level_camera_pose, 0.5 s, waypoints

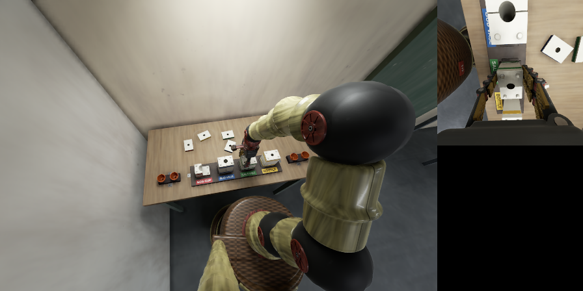R 153 785 346, 0 100 0, -17 0 99, 57. Camera 1723, 0 87 49, 100 0 0
R538696337500600500483500599057

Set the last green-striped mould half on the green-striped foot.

R538698337500600500483500599050
